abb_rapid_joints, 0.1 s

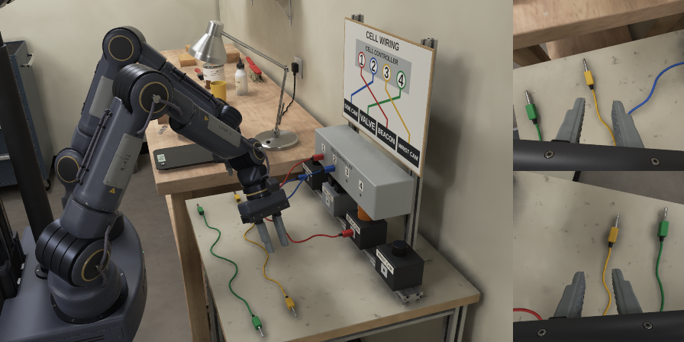R joints -42 45 -25 98 -37 55 116, 491 -137 114, 17 -44 -88, -94 -34 -1, 31. L joints -32 34 -23 104 -47 53 113, 483 228 138, 18 45 -88, 94 -34 2, 31. Torso joints 511. Base. Camera 225 -1081 801, 21 87 -45, 96 -26 -5
T_ROB_R: MoveAbsJ [-41.7,45.1,-24.7,97.5,-36.6,54.7,116.3], vmax, fine, tool0;
T_ROB_R: g_MoveTo 30.9;
T_ROB_L: MoveAbsJ [-32.1,33.7,-22.7,104.5,-46.5,53.4,113.5], vmax, fine, tool0;
T_ROB_L: g_MoveTo 31.0;
Set_torso [510.6];
Set_base [0.0,0.0,0.0];

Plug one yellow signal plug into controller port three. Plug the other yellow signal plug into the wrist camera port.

T_ROB_R: MoveAbsJ [-39.1,48.3,-27.0,96.0,-34.3,55.1,120.8], vmax, fine, tool0;
T_ROB_L: MoveAbsJ [-29.3,38.4,-24.0,101.9,-44.0,53.9,119.1], vmax, fine, tool0;
Set_base [0.1,0.0,0.0];
